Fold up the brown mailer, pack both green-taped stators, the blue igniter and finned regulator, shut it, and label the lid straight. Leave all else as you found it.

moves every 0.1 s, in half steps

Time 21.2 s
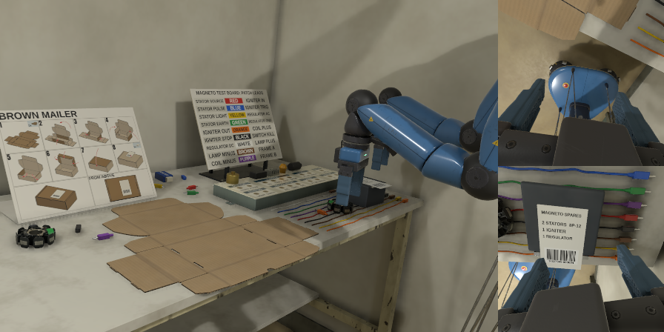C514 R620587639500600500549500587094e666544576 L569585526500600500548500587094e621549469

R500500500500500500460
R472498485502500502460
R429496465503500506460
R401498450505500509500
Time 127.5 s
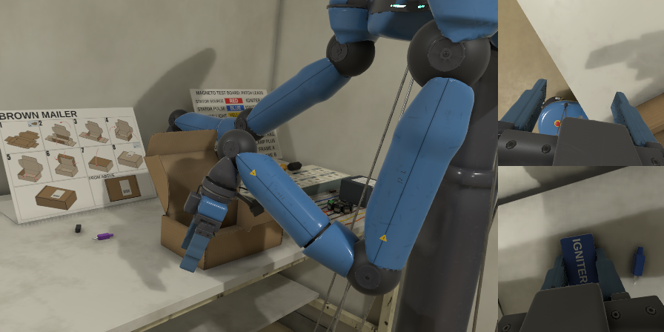C514 R434616651477594525573500568039e507552584 L479601458467594491488505599090e562586435

R500488500500500500490
R500470500500500500490
R500448500
R500430500
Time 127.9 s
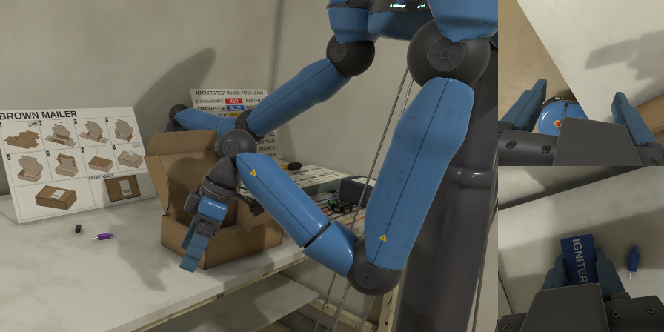C514 R434610651477594525573500568039e507552583 L479601458467594491488505599090e562586435

R500440500
R500472500
R500494500
L500500500
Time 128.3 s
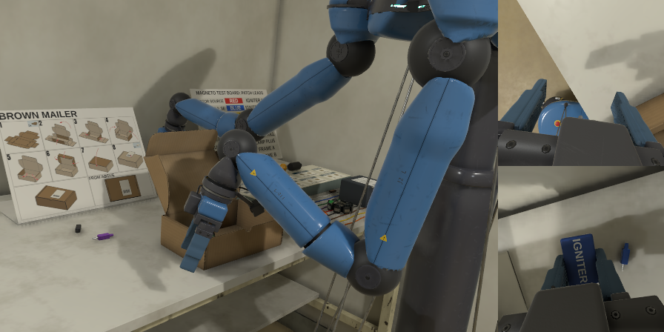C514 R434603651477594525573500568039e507552583 L479601458467594491488505599090e562586435

hold
R502496500 L500496500
R502486498e500488500 L500486500e500488500
R500472498e500472500 L502474498e502472500
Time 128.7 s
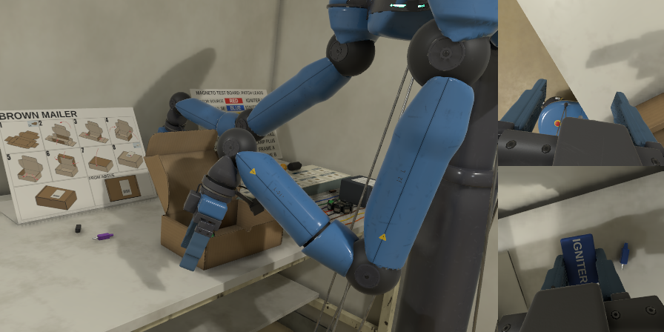C514 R434602651477594525573500568039e507551583 L479600458467594491488505599090e561585435

R500460500e500460500 L502462498e502462500
R502450500e500458500 L502452500e498458500
R502444500e500456500 L500446500e494456503
R500450500e498456500 L500450500e496458502
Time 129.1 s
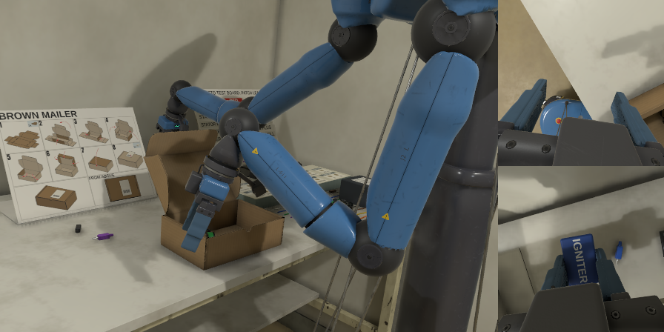C514 R434591651477594525573500568039e507542583 L479589458467594491488505599090e561576435

R500456500e498458500 L500458500e498460500
R500460500e500460500 L500460500e500460500
R500460500e500460500 L500460500e500460500
R500460500e500460500 L500460500e502460500
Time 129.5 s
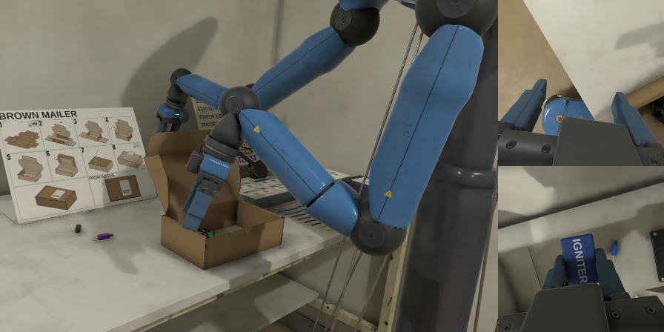C514 R434582651477594525573500568039e507533584 L479580458467594491488505599090e561567435

R500458500e500460500 L502460500e502460500
R500458500e500460500 L502460500e502460500
R502462500e500460500 L500462500e502460500
R502462498e500460500 L500462500e502460500
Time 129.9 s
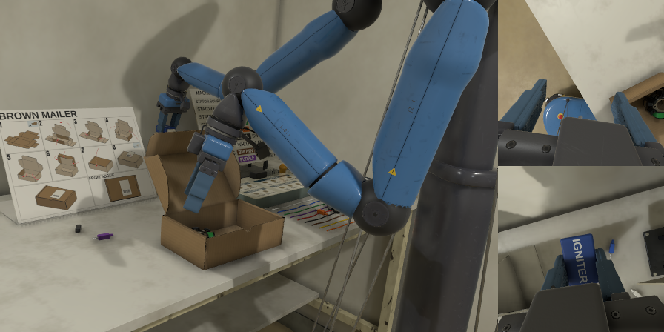C514 R434573651477594525573500568039e507524584 L479571458467594491488505599090e561558435

R500464498e500460500 L500466498e504460498
R500474500e500464500 L500476498e506466497
R500488500 L502490500
hold
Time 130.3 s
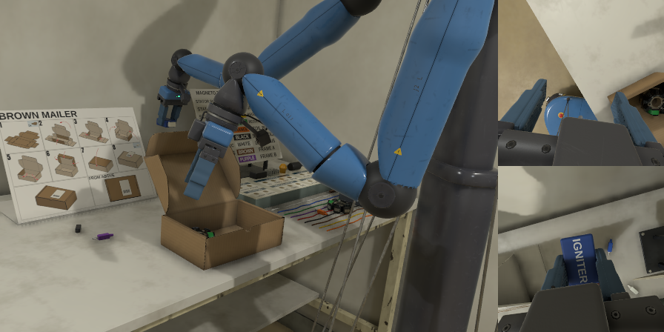C514 R434568651477594525573500568039e507517583 L479566458467594491488505599090e562551435

L500498500
hold
hold
R504472469503500506500
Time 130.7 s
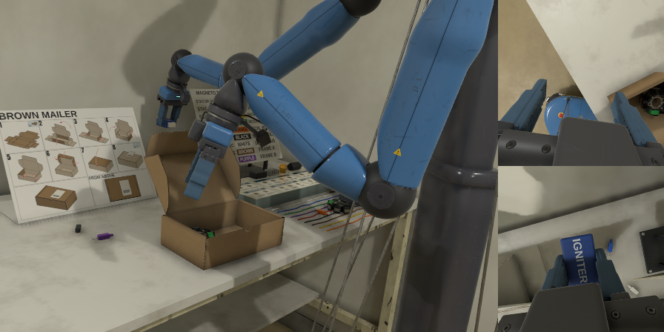C514 R433568651477594525573500568039e507517583 L479566458467594491488505599090e562551435

R506446439507500509500
R508434420507498511500
R509428412508498513500
R510428408508500515500
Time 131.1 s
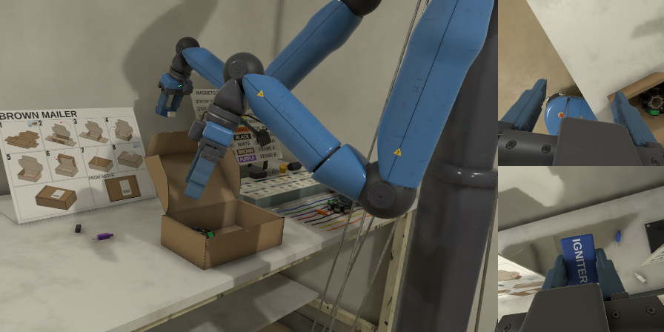C514 R435554635468590530573503569039e513530572 L479566458467594491488505599090e562551435

R512430406508500513500
R516438403507500511500
R521450398505500511500
R529464393501498510500
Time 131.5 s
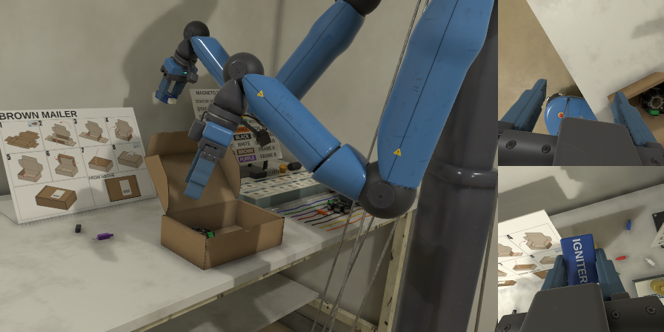C514 R439541614459584535572506569039e518538560 L479566458467594491488505599090e562551435

R536478389499498506500
R542494390499500504500
R545508391496498502500
R547514391494498503500
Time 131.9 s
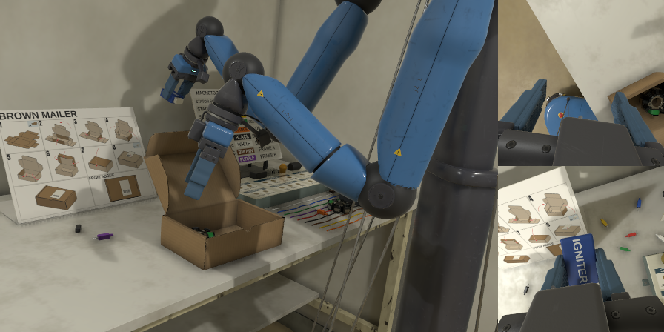C514 R448539590455583534571510570039e528545549 L479566458467594491488505599090e562551435

R549518391494498501500
R551518393494498501500
R551518393494498501500
R551522393494498501500
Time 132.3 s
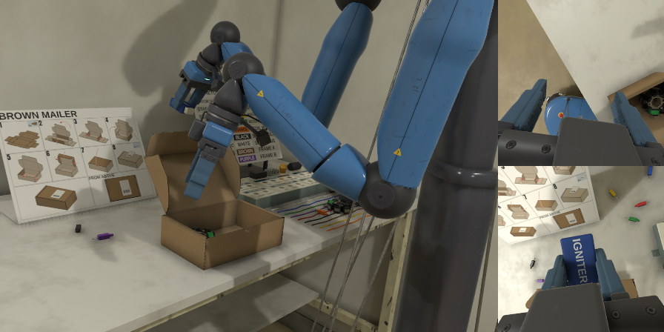C514 R459543566454583530570514570039e542550539 L479566458467594491488505599090e562551435

R551528395494498499500
R554536398494500497500
R556548404495500495500
R558560414497498492500
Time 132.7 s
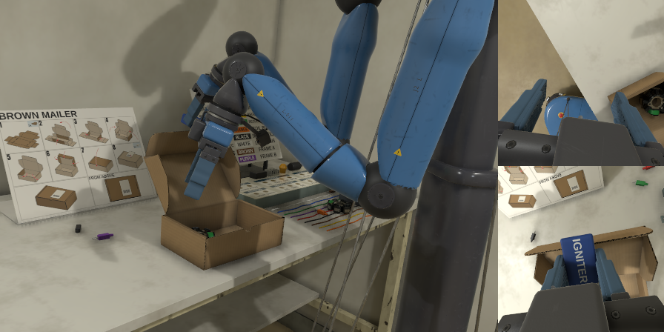C514 R471551544455585527570515570039e557552535 L479566458467594491488505599090e562551435

R559570422497498490500
R560578430496498486500
R558584434498498484500
R559588438498500484500
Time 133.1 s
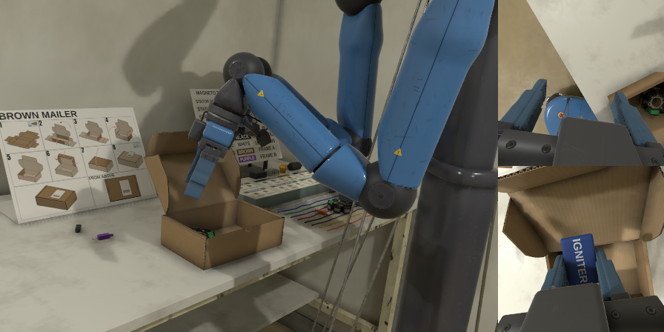C514 R484567528463589525570509571039e571552540 L479566458467594491488505599090e562551435

R561590440498500484500
R561590440498500484500
R559588440498500484500
R547568456498498488500
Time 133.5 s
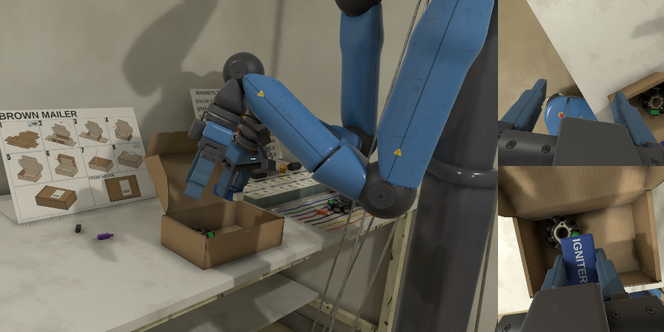C514 R497587515473593525571501570039e575550546 L479566458467594491488505599090e562551435

R524532479
hold
hold
hold
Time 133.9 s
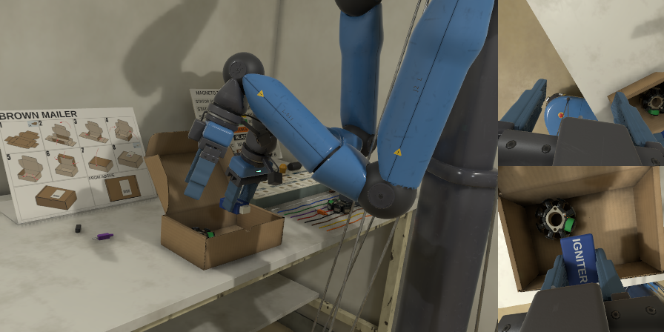C514 R500591513475594524570500571039e575550548 L479566458467594491488505599090e562551435

R502538502500502500500
R504578503
R504588503500502500500
R502580502
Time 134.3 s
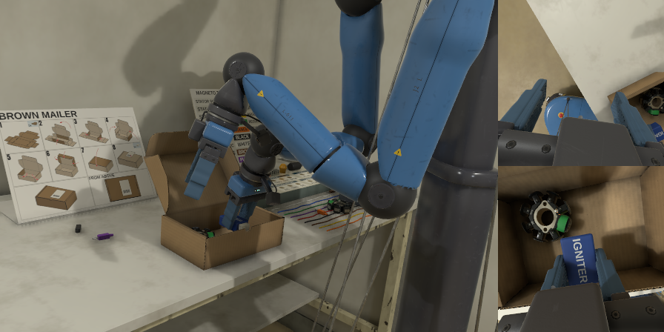C514 R500604513476594525571499570039e576550549 L479566458467594491488505599090e562551435

R500560500
R500540500
R500524500
R500514500
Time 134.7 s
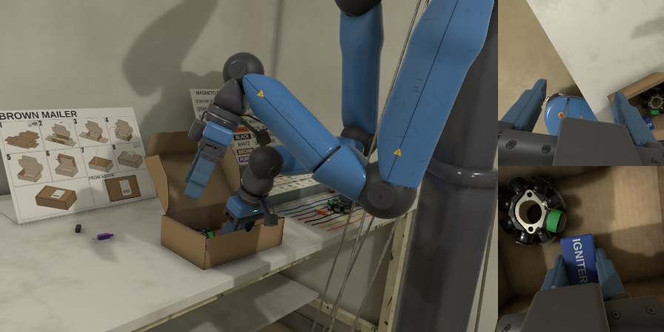C514 R500615513476594525571500570039e576550548 L479566458467594491488505599090e562551435

hold
R502500500
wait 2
R500500500500500500514
hold
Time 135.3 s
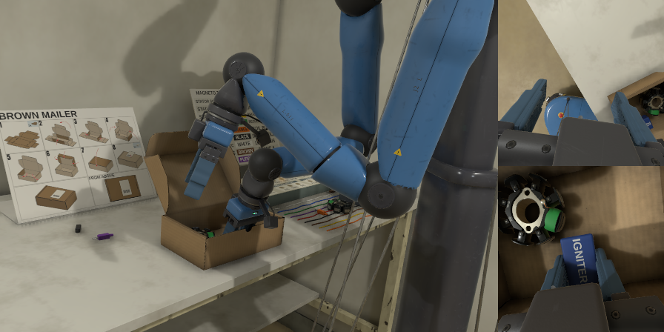C514 R500616513476594525571500570039e576550548 L479566458467594491488505599090e562551435

hold
hold
R500496500
R500482500
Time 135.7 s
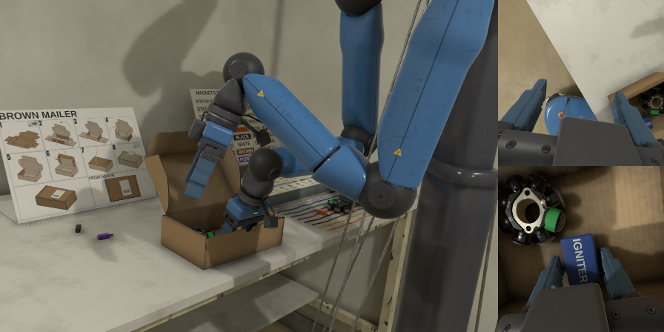C514 R500615513476594525571500570053e576550548 L479566458467594491488505599090e562551435

R500462500
R500438500
R500420500
R500412500
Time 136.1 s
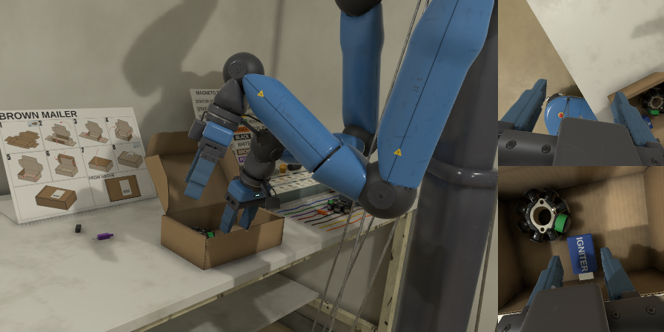C514 R500602513476594524571500570053e577550549 L479566458467594491488505599090e562551435

R500416500
R500448500
R500482500
hold
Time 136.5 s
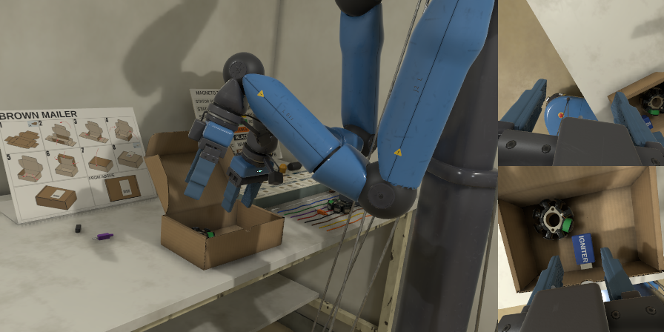C514 R500591513476594524571500570053e576550548 L479566458467594491488505599090e562551435

hold
hold
B493500499
B482501498
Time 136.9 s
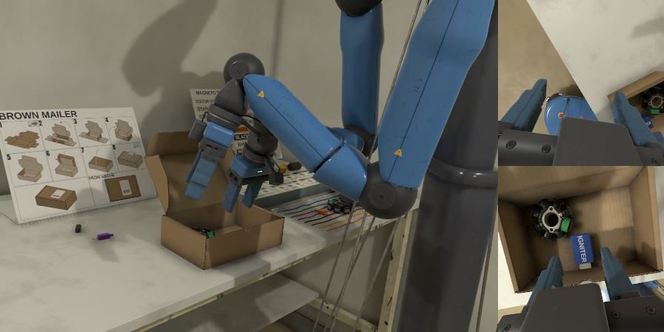C514 R502591513476594525572500570053e577550548 L480567459467594491488505599090e563551435

B469501496
R510496501 B458501494
B449502493
B443502492
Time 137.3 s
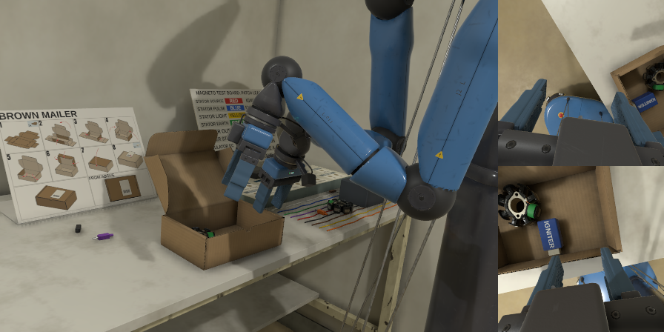C514 R522591517477594525573500569053e595550550 L500566462467594492490505599090e579551437

B439502491
B438502491
B440502492
B445502492
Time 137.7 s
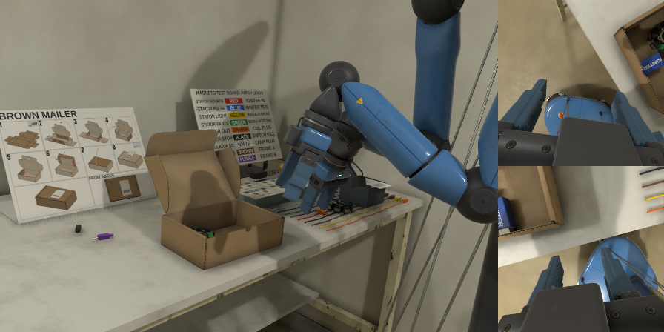C514 R550591521477594526575500567053e624550552 L527566467466594493493505600090e605551440

B452502493
B461501495
B472501496
B484501498
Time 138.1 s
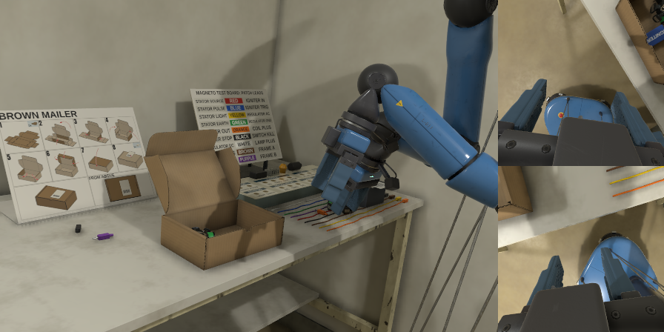C514 R567590523477594526576500565053e643550553 L543566470466594493494505600090e622551441

B495499499
B500493501
B499485502
B497476503
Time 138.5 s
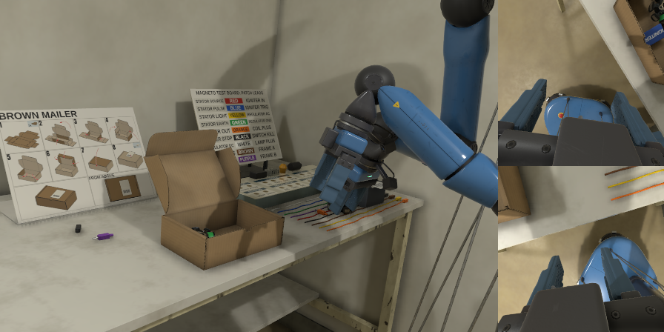C514 R566591526478594527575499566053e644550556 L542567473466594494494505600090e623551444

B496468504
B495462505
B495457505
B495454506
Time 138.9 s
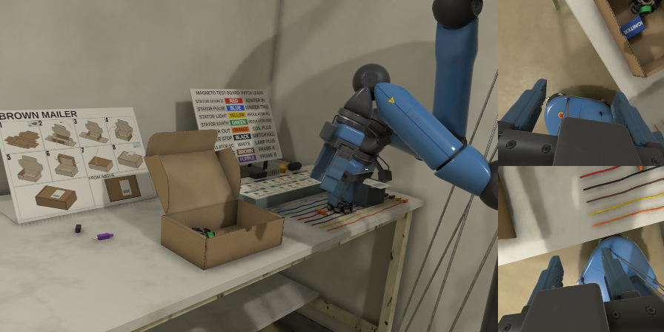C514 R567591544477594526574500567053e644550573 L544566490466594493493505600090e625551460

B495451506
B495450506
B495450506
B494452506
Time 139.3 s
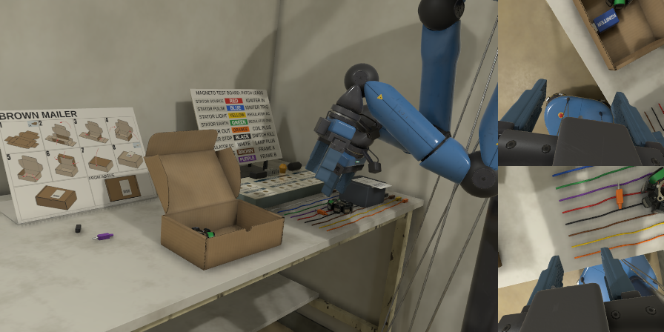C514 R567591564477594525573500568053e643550595 L544566510466594492491505599090e626551482

B494455506
B495459506
B496465505
B497472503
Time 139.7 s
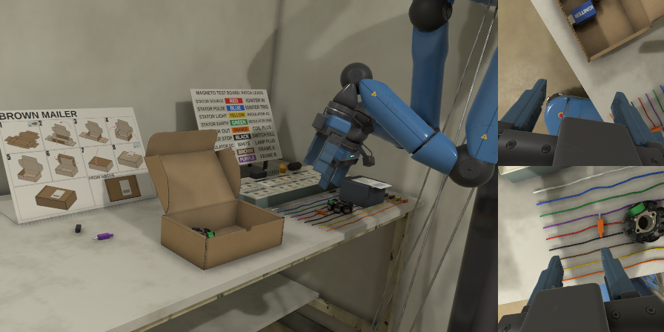C514 R567591581476594525572500569053e642550613 L545566526466594491489505599090e627551500

B498479502
B499487502
hold
hold
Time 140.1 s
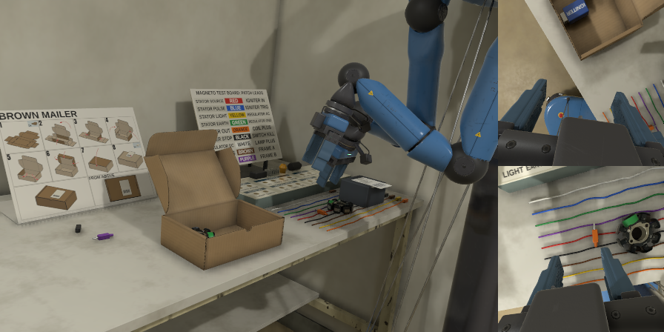C514 R566591585476594524572500570053e642550619 L545566530467594491489505599090e627551506

R496498502500498500525
R479490543500492498500
R463482585500486498500
R455478605498482498500
